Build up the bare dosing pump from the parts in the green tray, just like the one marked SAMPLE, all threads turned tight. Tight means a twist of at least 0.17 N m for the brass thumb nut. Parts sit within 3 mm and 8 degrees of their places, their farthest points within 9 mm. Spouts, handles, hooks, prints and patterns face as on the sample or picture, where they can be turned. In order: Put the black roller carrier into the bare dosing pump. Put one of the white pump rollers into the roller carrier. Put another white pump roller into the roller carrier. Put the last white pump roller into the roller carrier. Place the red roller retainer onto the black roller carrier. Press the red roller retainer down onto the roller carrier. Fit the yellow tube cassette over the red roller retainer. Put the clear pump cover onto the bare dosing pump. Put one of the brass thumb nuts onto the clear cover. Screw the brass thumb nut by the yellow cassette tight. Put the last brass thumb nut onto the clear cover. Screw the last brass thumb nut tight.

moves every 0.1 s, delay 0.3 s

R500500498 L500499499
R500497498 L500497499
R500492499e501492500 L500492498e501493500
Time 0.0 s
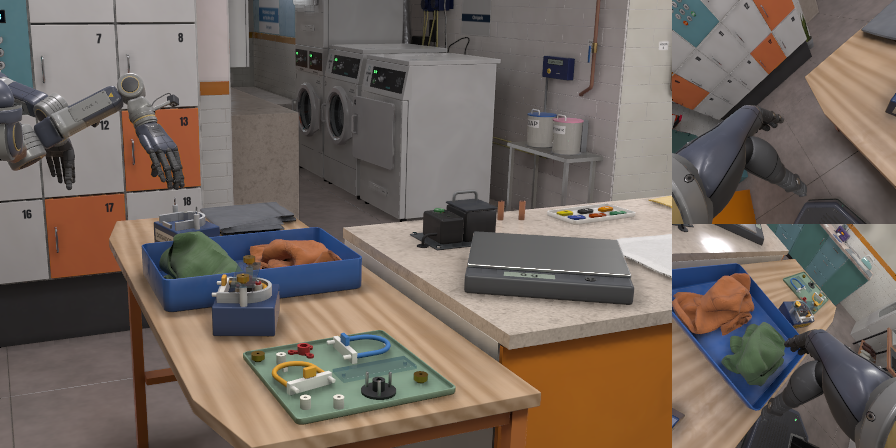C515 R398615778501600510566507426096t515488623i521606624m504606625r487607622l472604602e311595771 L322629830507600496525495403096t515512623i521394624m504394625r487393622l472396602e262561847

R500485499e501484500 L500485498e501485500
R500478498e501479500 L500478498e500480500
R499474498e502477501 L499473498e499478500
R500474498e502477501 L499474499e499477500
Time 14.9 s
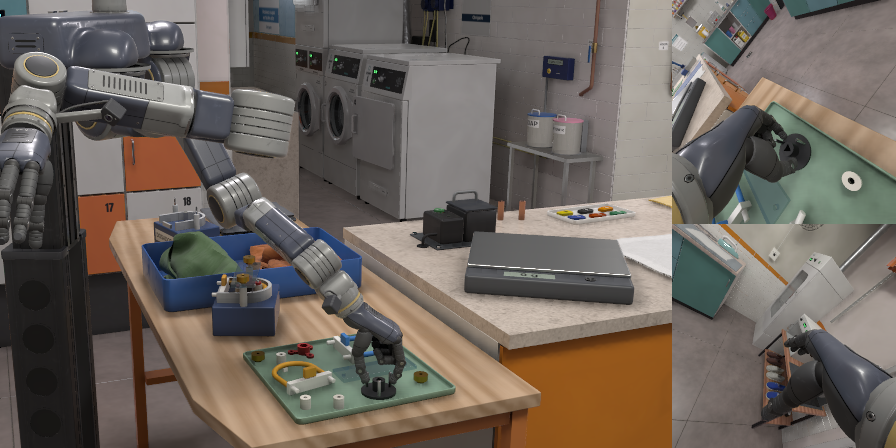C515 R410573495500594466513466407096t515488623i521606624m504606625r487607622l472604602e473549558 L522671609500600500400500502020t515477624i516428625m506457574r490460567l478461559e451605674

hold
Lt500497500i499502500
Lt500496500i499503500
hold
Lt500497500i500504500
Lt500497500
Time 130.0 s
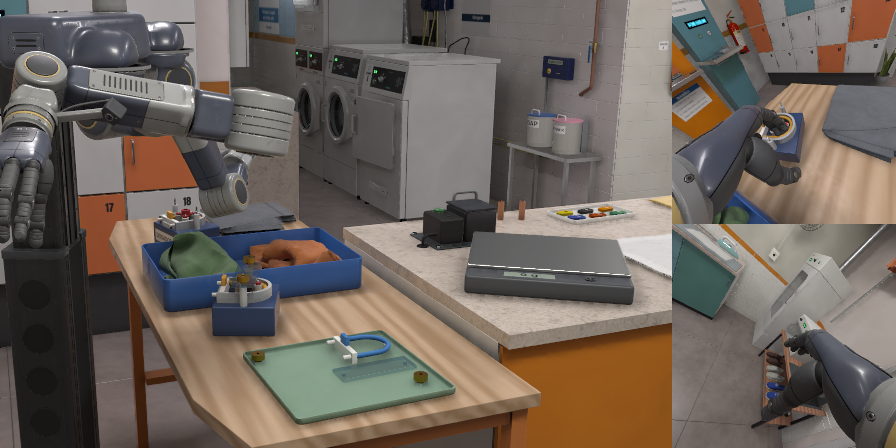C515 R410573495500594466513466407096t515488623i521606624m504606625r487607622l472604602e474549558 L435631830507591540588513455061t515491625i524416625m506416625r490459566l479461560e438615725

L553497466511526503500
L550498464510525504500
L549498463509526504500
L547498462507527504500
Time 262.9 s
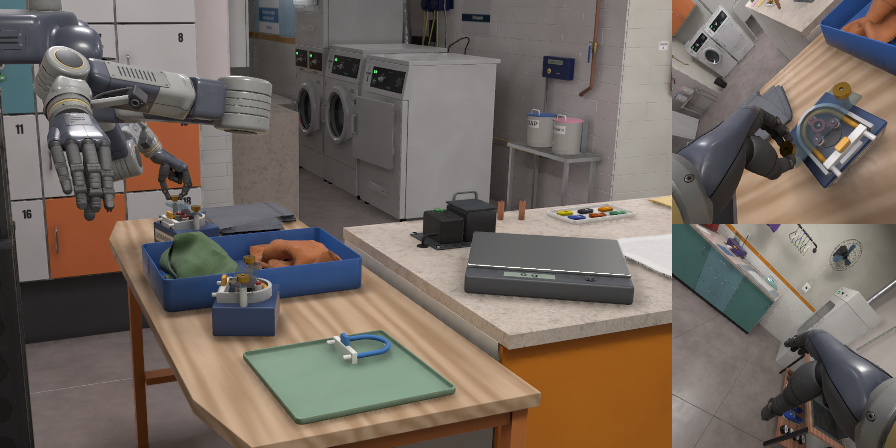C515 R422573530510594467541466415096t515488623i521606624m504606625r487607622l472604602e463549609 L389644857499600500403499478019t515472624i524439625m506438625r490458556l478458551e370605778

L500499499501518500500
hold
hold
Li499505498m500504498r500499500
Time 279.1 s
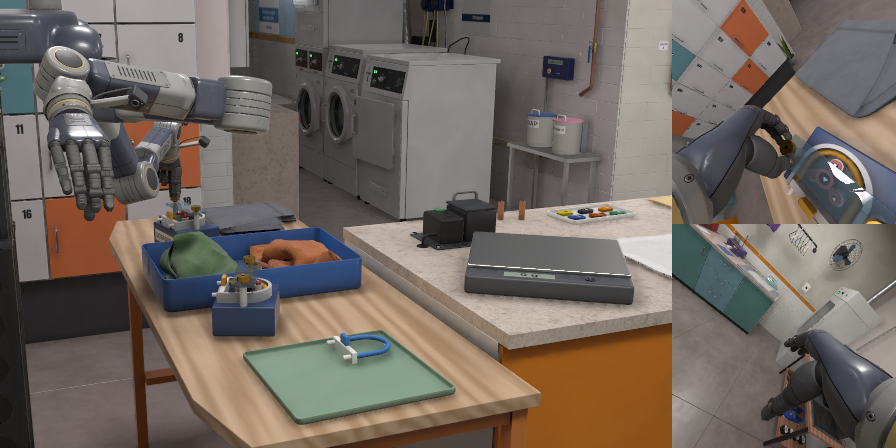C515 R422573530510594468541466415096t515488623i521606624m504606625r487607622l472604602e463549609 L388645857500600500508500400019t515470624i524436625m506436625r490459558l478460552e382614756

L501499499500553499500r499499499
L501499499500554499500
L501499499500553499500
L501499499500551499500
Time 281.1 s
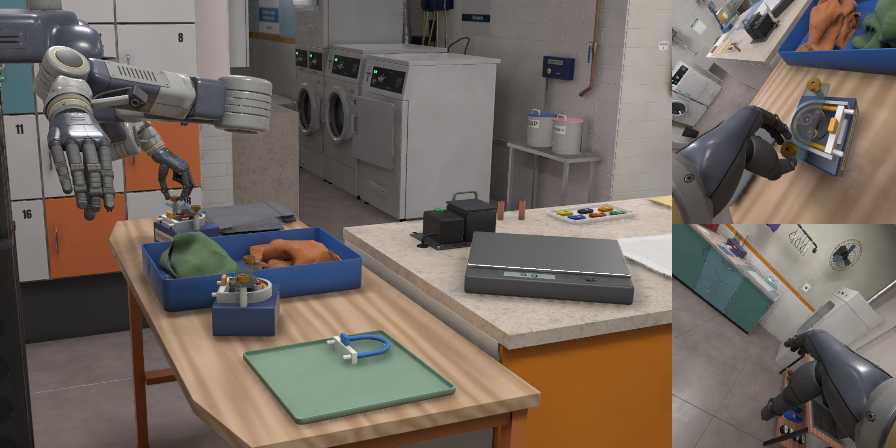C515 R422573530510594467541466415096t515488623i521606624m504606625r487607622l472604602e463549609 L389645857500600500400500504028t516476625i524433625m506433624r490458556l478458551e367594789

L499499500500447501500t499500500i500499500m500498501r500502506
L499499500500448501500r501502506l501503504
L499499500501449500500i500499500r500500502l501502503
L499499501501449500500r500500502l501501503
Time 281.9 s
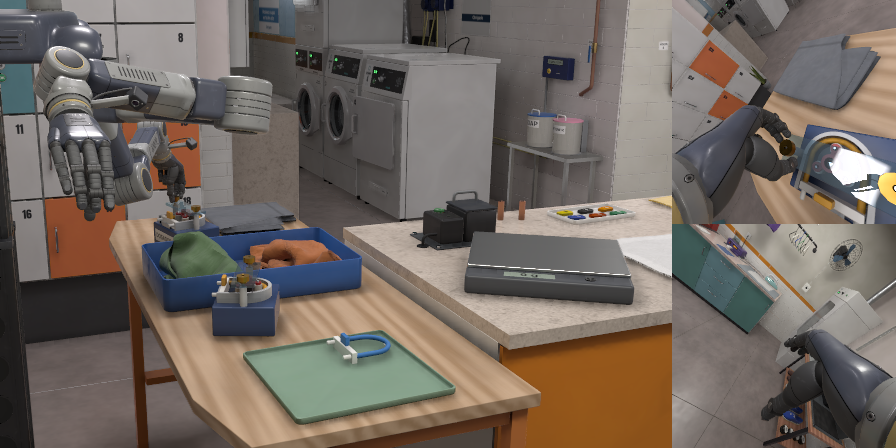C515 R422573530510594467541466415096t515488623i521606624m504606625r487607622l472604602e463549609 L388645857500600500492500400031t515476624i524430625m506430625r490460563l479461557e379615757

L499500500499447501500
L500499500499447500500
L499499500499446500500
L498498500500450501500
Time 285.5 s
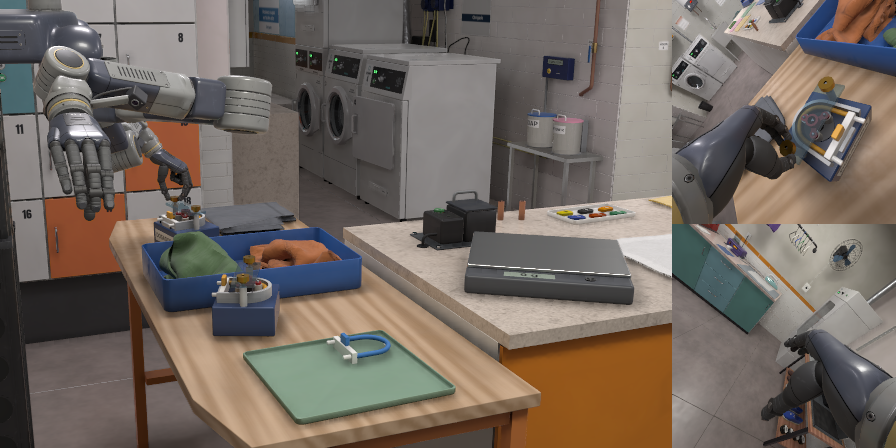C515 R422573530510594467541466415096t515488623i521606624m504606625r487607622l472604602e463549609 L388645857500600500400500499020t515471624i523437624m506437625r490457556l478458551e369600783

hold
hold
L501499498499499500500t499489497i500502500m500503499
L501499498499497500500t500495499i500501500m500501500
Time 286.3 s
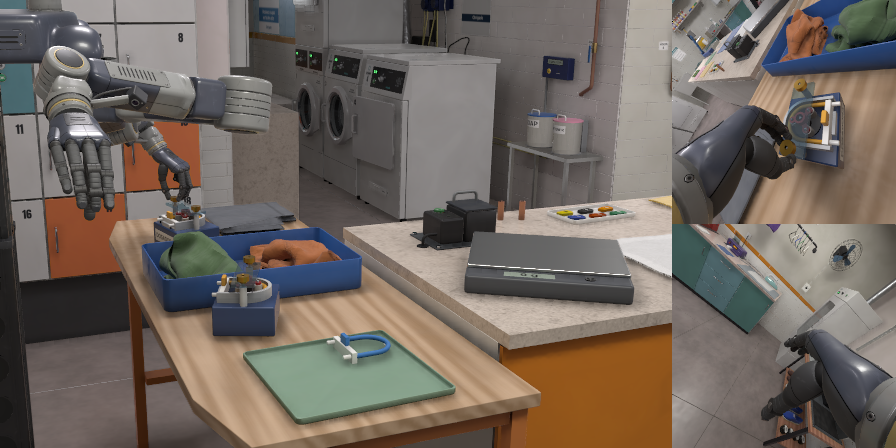C515 R422573530510594467541466415096t515488623i521606624m504606625r487607622l472604602e463549609 L388645857500600500405500531021t515472624i524436625m506436625r490457556l478458551e365585795

L500500499500454500500e519539461
L499500499500450500500m500497500
L499499499500448500500i500499500r500501502l500501501
L499498500500447500500i500498500r500500504l500501503
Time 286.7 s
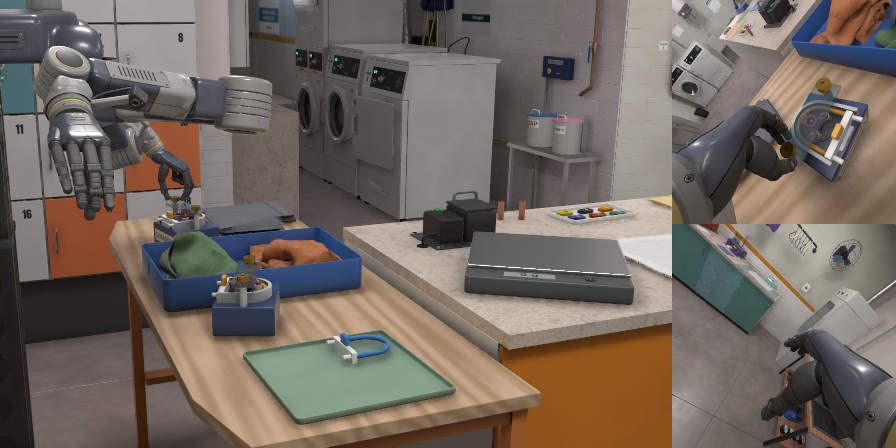C515 R422573530510594467541466415096t515488623i521606624m504606625r487607622l472604602e463549609 L389645857499600500401499487028t515476624i524433625m506433625r490457556l478458551e369598784

L499499500500448500500m500499500r500501504l500501503
L499499500501449500500r500502506l501501505
L499499501501449500500i500499501r500502505
L500499501500449500500r500500503l500500503
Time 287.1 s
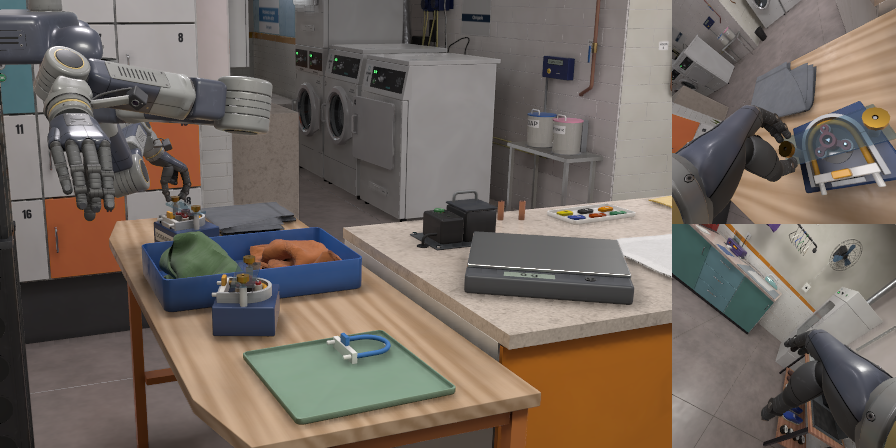C515 R422573530510594467541466415096t515488623i521606624m504606625r487607622l472604602e463549609 L389645857500600499439499420031t515477624i524431625m506431625r490457558l478459553e376611766

L500500500500449500500r500500502l500500502
L500500500500448500500r500500502
L499499501499447500500
L499499501499447500500r500501501l501500501
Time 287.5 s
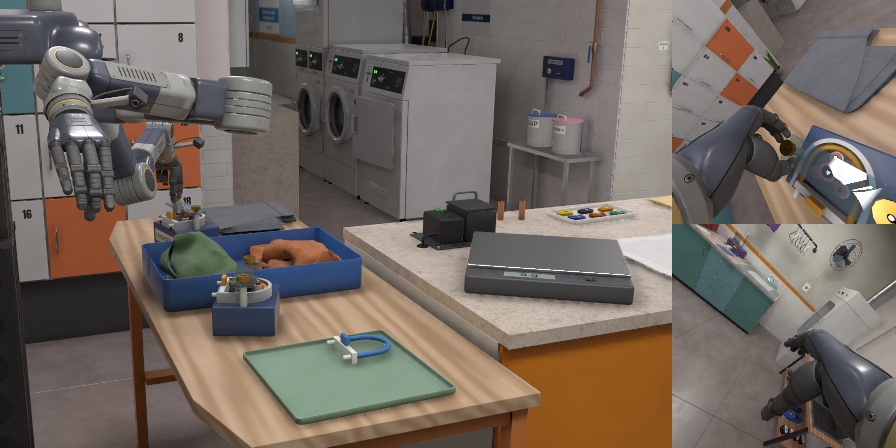C515 R422573530510594467541466415096t515488623i521606624m504606625r487607622l472604602e463549609 L389645857500600500511500401032t515477624i524430626m506430625r490459564l478460557e381615756

L499500500499447501500
L499500500499446501500l500501501
L499498500500450501500
L499498500500459500500
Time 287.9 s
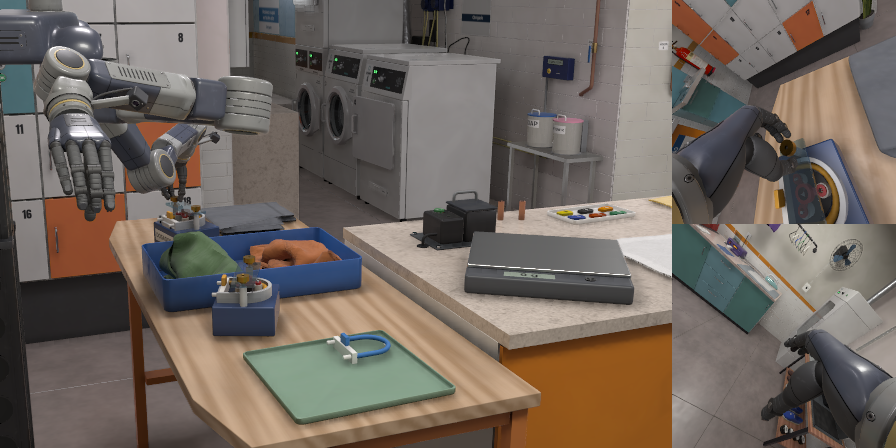C515 R422573530510594468541466415096t515488623i521606624m504606625r487607622l472604602e463549609 L388645857501600500572499430032t515477624i524430626m506430625r490459566l478460559e392608762

L498498499500471500500
L498498499500486500500
hold
hold
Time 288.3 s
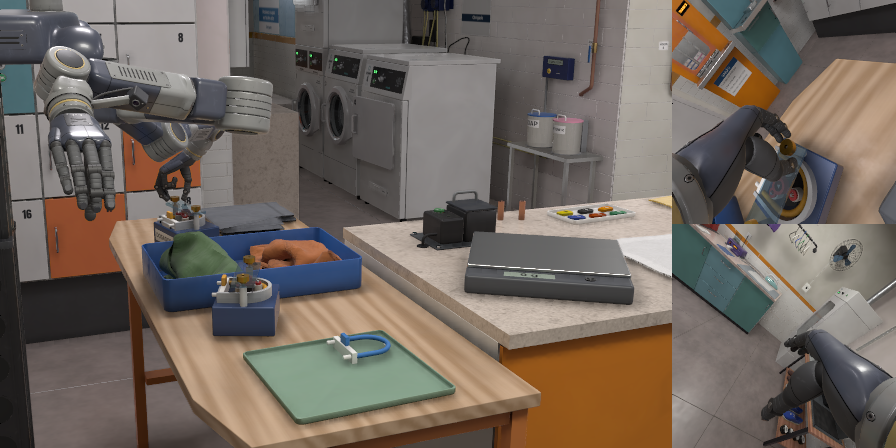C515 R422573530510594467541466415096t515488623i521606624m504606625r487607622l472604602e463549609 L389645857500600500600500500032t515477624i524430626m506430625r490460566l478461560e397591779

hold
Lt500492500i500509500m500507500
L499499500500501500500t500488500i500512500m500512500
L499499500500502500500t500489500i500507499
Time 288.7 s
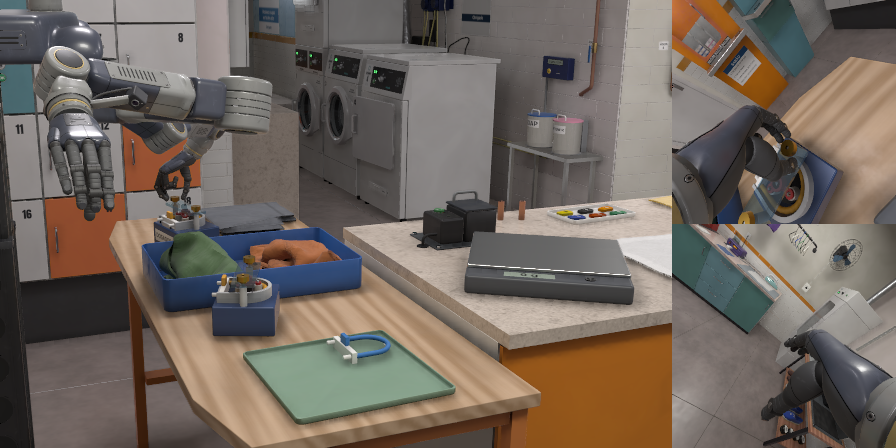C515 R422573530510594467541466415096t515488623i521606624m504606625r487607622l472604602e463549609 L388645857500600500600500508032t515477624i524430626m506430625r490460566l478461560e396586783

L500500499500502500500t500499500i500504499m500500499
L500500499500506500500t501494498i499505498m500501498l501500499
L500500499500512499500t501489496i499507498m500504497r500500497l501499497
L500500500500526499500t501486495i498509497m500506497
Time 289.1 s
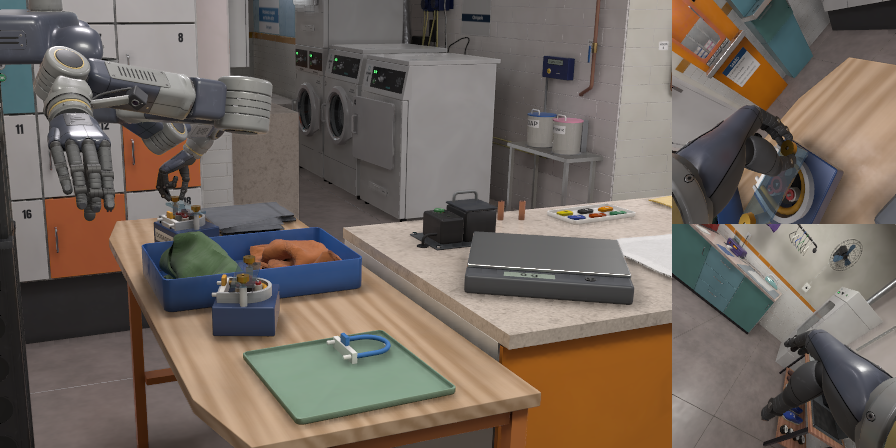C515 R422573530510594467541466415096t515488623i521606624m504606625r487607622l472604602e463549609 L388644857500600500600500506020t515471626i524436626m506437627r490460566l478461560e396587783

L499500500500539500500t500492497i499507498m500504498r500500497l501500497
L500500499500547500500t501491497m500505498r500500497l500500498
L500499499500551500500t502489497i499507498l500500498
L500499500500553500500t502488497i498508498m500506498r500500497l500500498
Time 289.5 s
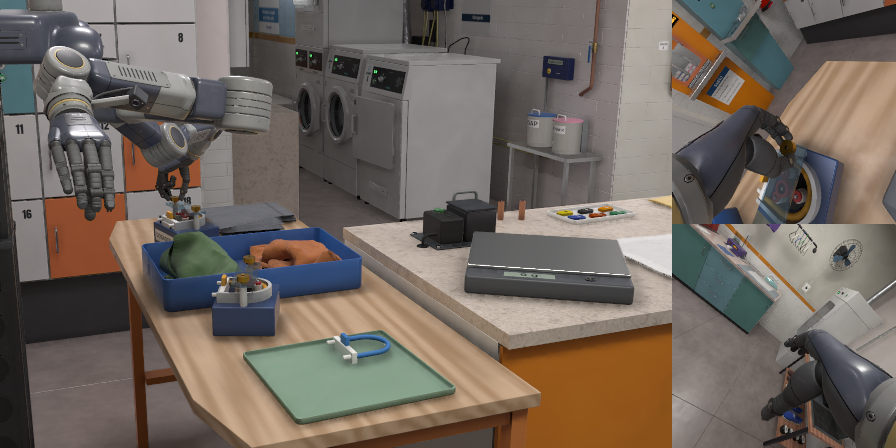C515 R422573530510594467541466415096t515488623i521606624m504606625r487607622l472604602e463549609 L388645857501600499597499477018t515470624i524437626m506436625r490460563l479460557e397594776

L500500500500554500500r500500497l500499498
L500499499501553500500l500499498
L500499499501551499500r500499498l500499498
L500500500500551499500l500499498
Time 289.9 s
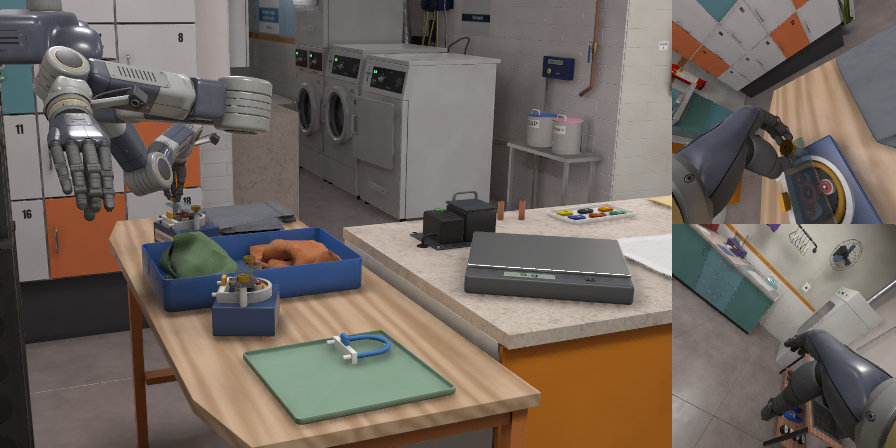C515 R422573530510594467541466415096t515488623i521606624m504606625r487607622l472604602e463549609 L388645857500600499554499416019t515470624i524437626m506436625r490460560l479460554e390609761

L501500500500551500500
L501500499500552500500r500499499l500499499
L501500499500553499500
L501500499500554499500
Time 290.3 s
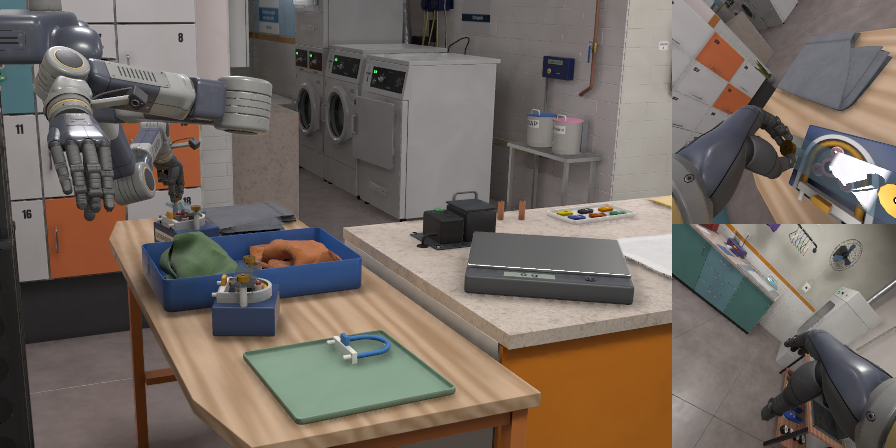C515 R422573530510594467541466415096t515488623i521606624m504606625r487607622l472604602e463549609 L388645857500600499480499402019t515471624i524438626m506437625r490459558l478459552e381614757

L501499499500554500500r499499499
L501499499500553500500
L500499499500550499500
L500499498500546499500
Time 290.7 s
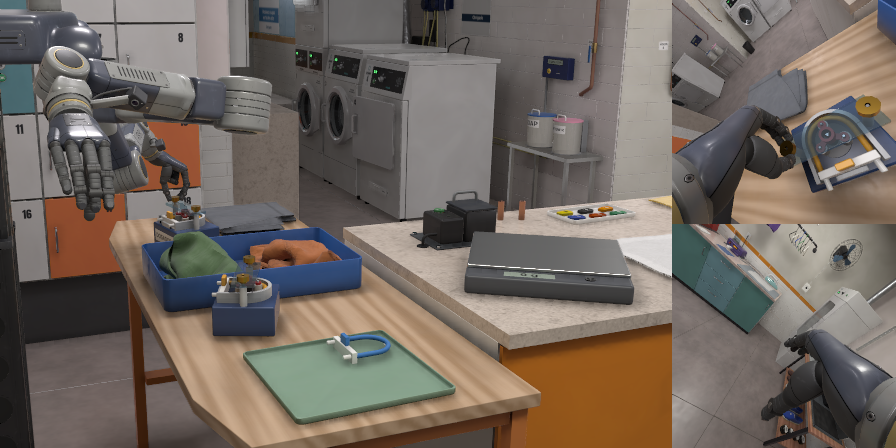C515 R422573530510594468541466415096t515488623i521606624m504606625r487607622l472604602e463549609 L389645857499600500416499445019t515471624i524438626m506437625r490459557l478458551e375610770

L500499498500540500500i499506498m500503499r500499500
L500499498500530500500
L500499498500515500500
hold
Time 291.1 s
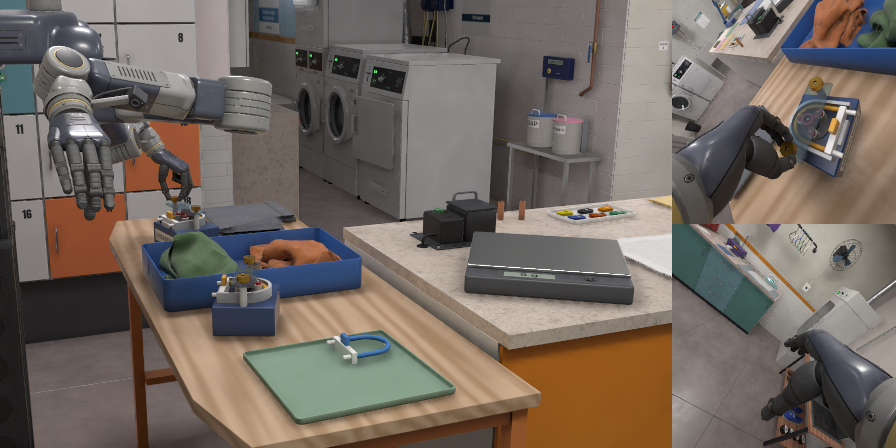C515 R422573530510594467541466415096t515488623i521606624m504606625r487607622l472604602e463549609 L389645857500600500401500515019t515472624i524439626m506438624r490458556l478458551e368595788

hold
L500499498500499499500t501487497i499505499
L500499499500497499500t501495499i499502500m500501500
L500499499500492500500t500501500i500499500m500499500
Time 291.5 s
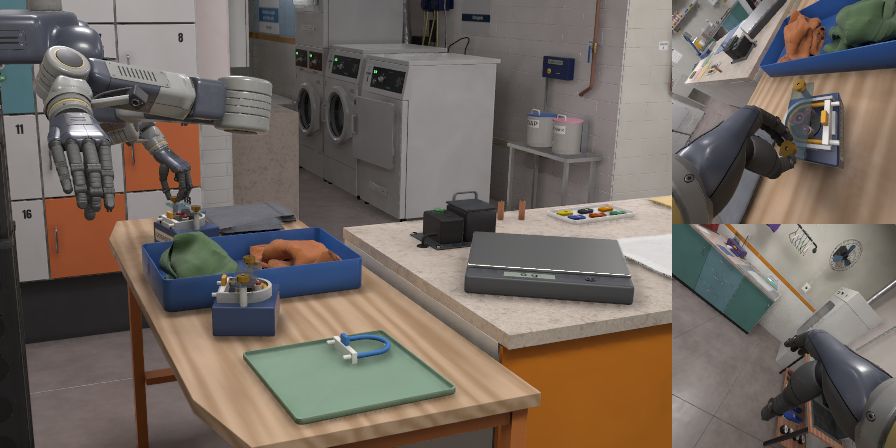C515 R422573530510594467541466415096t515488623i521606624m504606625r487607622l472604602e463549609 L389645857499600500406499534019t515472624i524439626m506437625r490457556l478458551e365585795

L500499498500486500500t500502500i500498500m500498500
L500499499500474500500t500503500i500497500m500497500
L500500499500462500500t501503500i500496500m500496500e516539466
L500500499500454500500t501504500i500493500m500495500r500501502l501502502
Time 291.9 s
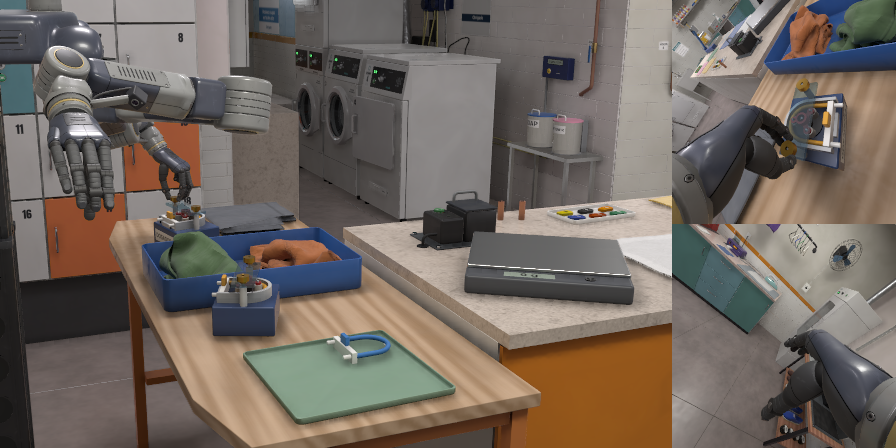C515 R422573530510594467541466415096t515488623i521606624m504606625r487607622l472604602e463549609 L389645857500600500404500526021t515473625i524437626m506436625r490457556l478458551e365587794

L499500499500450501500i500495499r500502506l500501503
L499499499500448501500t500500499r500501505l501502506
L499498499501447500500t499499500l500500504
L499498500501448500500m500499500r500500502l500500502
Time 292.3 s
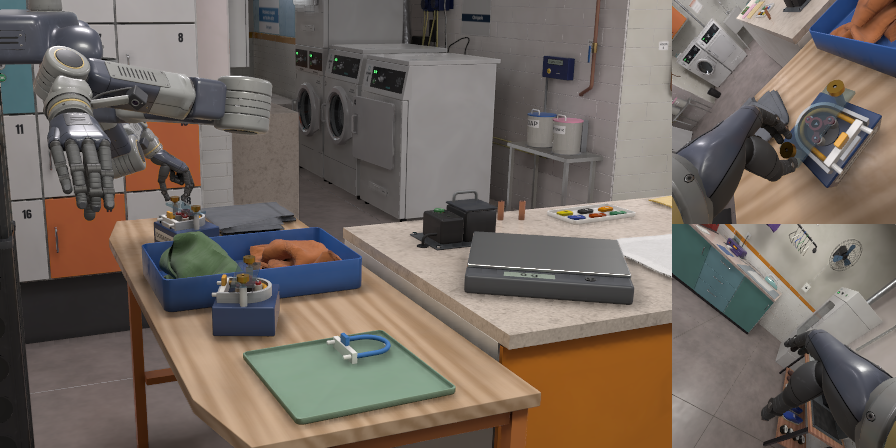C515 R422573530510594467541466415096t515488623i521606624m504606625r487607622l472604602e463549609 L389645857500600499405500468031t516478625i524431626m506431625r490458557l478459552e371602780

L499499501500449500500r500500502l500500502
L499499501500449500500r500500502
L499499501500449500500r500500502
L500500500500449500500r500500502l500500501
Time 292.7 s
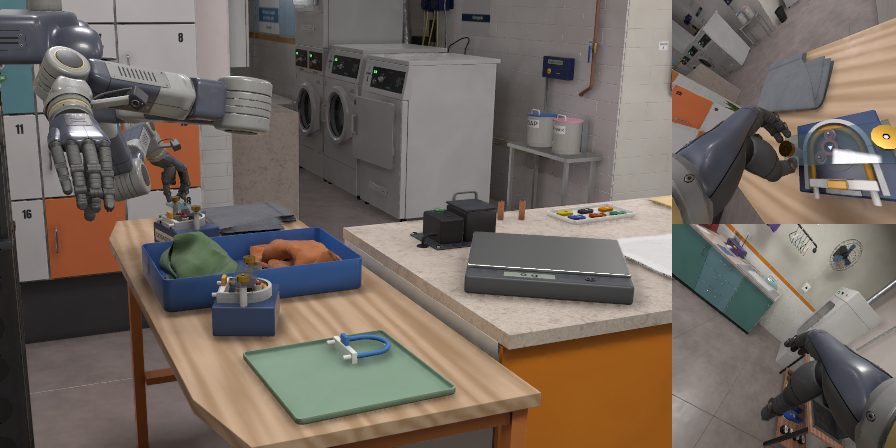C515 R422573530510594467541466415096t515488623i521606624m504606625r487607622l472604602e463549609 L389645857499600499455499411032t515477624i524430625m506430625r490459562l478460557e377613762

L500500500500448500500
L499499501500447500500r500501501
L499499501500446501500r500501501l501501501
L499500500499446501500
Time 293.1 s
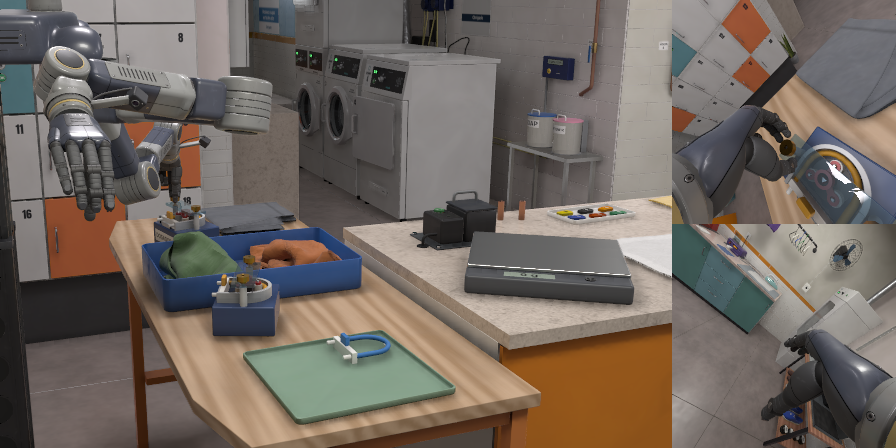C515 R422573530510594467541466415096t515488623i521606624m504606625r487607622l472604602e463549609 L389645857501600499530499405032t515477625i524430625m506430625r490459565l478460558e384614756

L500499500499447500500
L499498500500451500500
L498498500500459500500
L498499499499471500500
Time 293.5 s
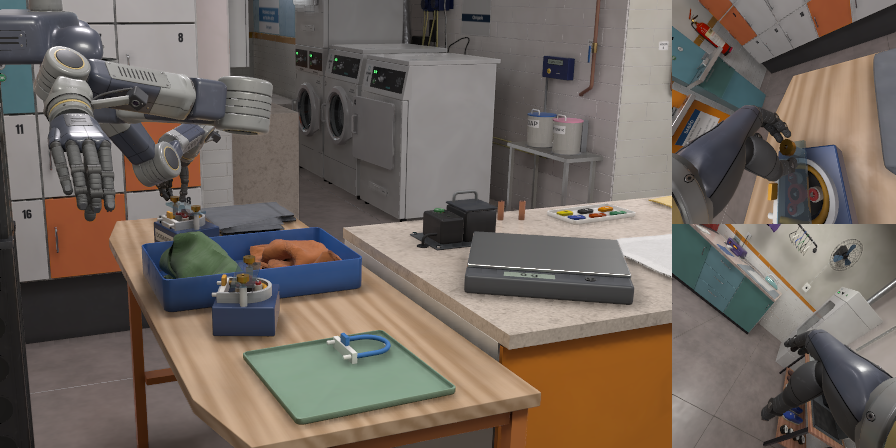C515 R422573530510594468541466415096t515488623i521606624m504606625r487607622l472604602e463549609 L389645857501600500589499455032t515477625i524430625m506429625r490460566l479461560e394604766

L498498499500486500500
L499499499
hold
hold
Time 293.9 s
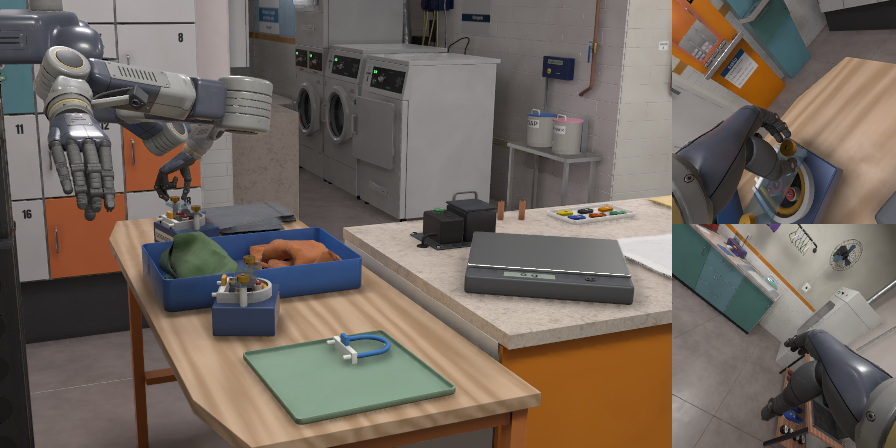C515 R422573530510594467541466415096t515488623i521606624m504606625r487607622l472604602e463549609 L388645857500600500600500506032t515477625i524430625m506429625r490460566l479461560e396588782

Lt500492500i500507500m500507500
L499499500500501500500t500487500i500511500m500511500
Li499511500m500511500
L499499499500502500500t501496498i499500499m500499499r500500499
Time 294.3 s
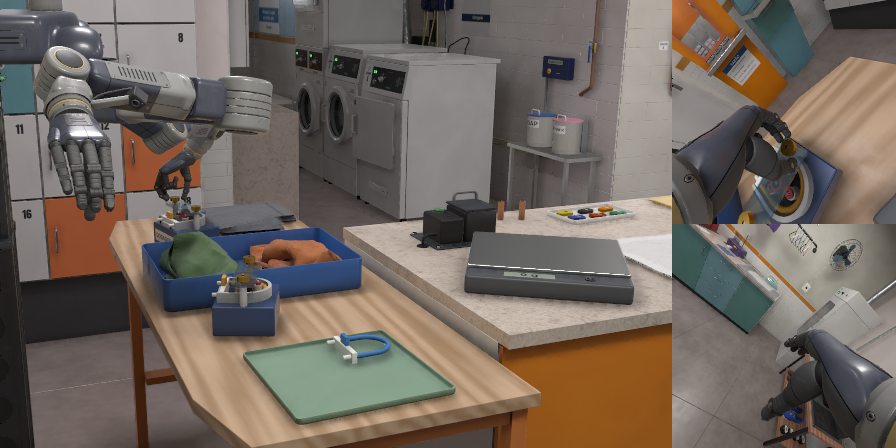C515 R422573530510594467541466415096t515488623i521606624m504606625r487607622l472604602e463549609 L389645857500600500600500507032t515477625i524430625m506430625r490460566l479461560e396587783

L499500499500506500500t502491497i499501499m500500498r500500497l500499498
L499500500500512500500t502487495i499503498m500502497l501500497
L499500500500526500500r500500497l501500497
L499499500500539500500t501487496i499507498m500506498r500500497l501500498
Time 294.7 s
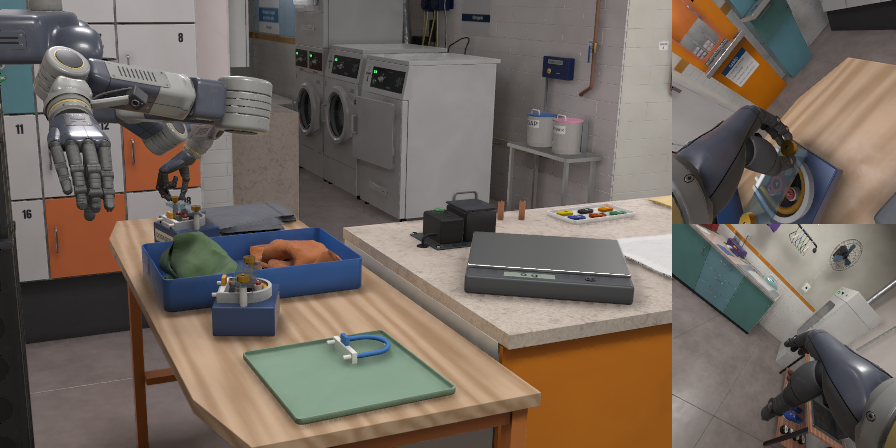C515 R422573530510594467541466415096t515488623i521606624m504606625r487607622l472604602e463549609 L389645857500600500600500504021t515471625i524435625m506436625r490460566l479461559e396587782

L499499500500547500500t501488497m500505499r500500497l500500498
L499499500500551500500r500500497l500500498e487534462
L499499500500553500500r500500497l500500498
L500499500500554500500
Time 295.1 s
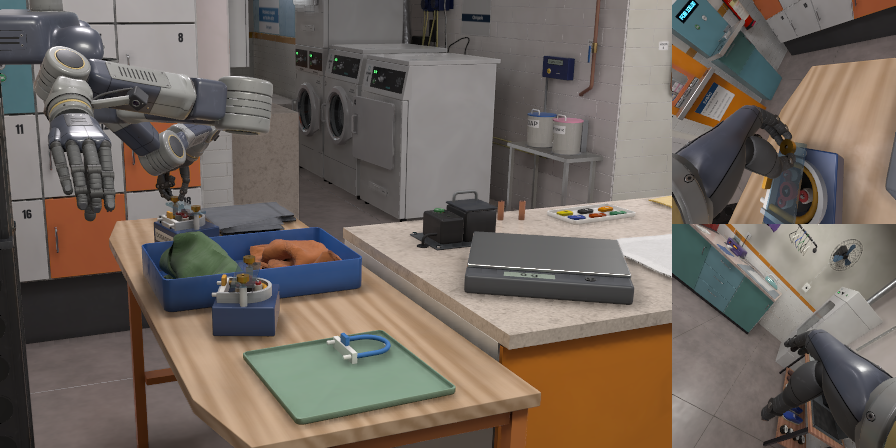C515 R422573530510594467541466415096t515488623i521606624m504606625r487607622l472604602e463549609 L389645857500600499592499461019t515470624i524435625m506436624r490460562l479461556e396598772

L500499500500553500500r500499498l500499498
L500500500501551500500
L500500500501551499500
L501499500500551499500r500499498l500499499
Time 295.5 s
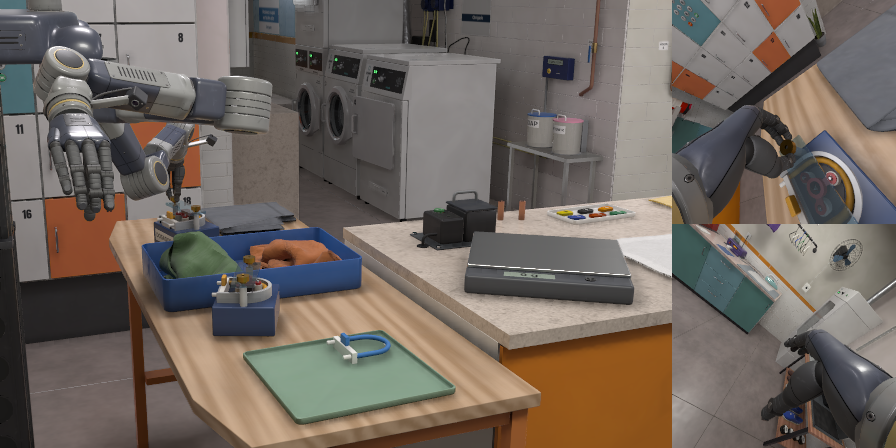C515 R422573530510594468541466415096t515488623i521606624m504606625r487607622l472604602e463549609 L388645857500600499536499407019t515470624i524435625m506436625r490460559l479461554e389611758

L501500500500552500500
L501500500500553499500
L501499499500554499500i499505499r499498499l500499499
L501499499500554499500
